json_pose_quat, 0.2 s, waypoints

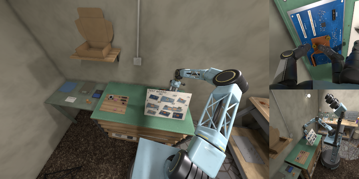R 866 -41 891, 0 1 -100, -98 18 1, 22, tips 0 -23 176, 30 125 157, 0 22 178, -30 124 157. Base. Head 15 48. Camera 17 223 1742, 65 17 -74, 26 -97 0
{"arm": {"position": [0.866, -0.041, 0.891], "rotation": [0.002, -0.640, 0.769, 0.005], "gripper": 0.022, "thumb": [0.000, -0.023, 0.176], "index": [0.030, 0.125, 0.157], "middle": [0.000, 0.022, 0.178], "ring": [-0.030, 0.124, 0.157]}, "base": [0.000, 0.000, 0.000], "head": [0.260, 0.836]}

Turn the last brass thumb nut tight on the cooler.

{"arm": {"position": [0.866, -0.041, 0.887], "rotation": [0.002, -0.767, 0.641, 0.004], "gripper": 0.018, "thumb": [0.000, -0.020, 0.176], "index": [0.030, 0.124, 0.157], "middle": [0.000, 0.019, 0.178], "ring": [-0.030, 0.124, 0.158]}, "base": [0.000, 0.000, 0.001]}
